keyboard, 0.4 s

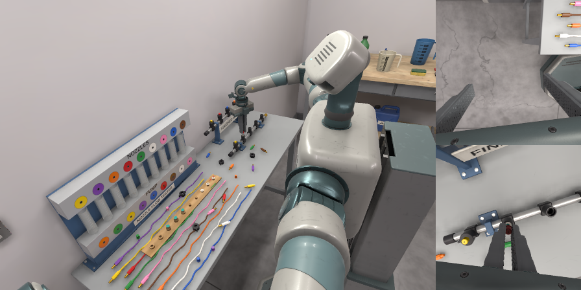R 78 781 1248, 0 100 0, 85 0 52, 11. L -289 615 141, 0 100 0, 40 0 91, 128. Base. Camera 876, -5 57 82, 100 9 0

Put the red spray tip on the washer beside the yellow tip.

R> a1 f14 s1 x2
